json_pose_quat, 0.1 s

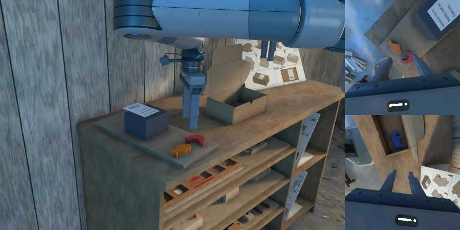R 642 -207 213, 0 1 -100, 96 -28 0, 44. L 459 339 116, 1 0 -100, 93 -37 1, 75. Base. Camera -346 960 583, 75 -52 -41, -56 -83 3
{"right": {"position": [0.642, -0.207, 0.213], "rotation": [0.003, -0.799, -0.602, -0.001], "gripper": 0.044}, "left": {"position": [0.459, 0.339, 0.116], "rotation": [0.004, 0.828, 0.561, 0.002], "gripper": 0.075}, "base": [0.000, 0.000, 0.000]}

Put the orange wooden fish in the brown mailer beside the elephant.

{"right": {"position": [0.642, -0.206, 0.213]}, "left": {"position": [0.442, 0.378, 0.075], "rotation": [0.000, 0.798, 0.603, 0.001]}}
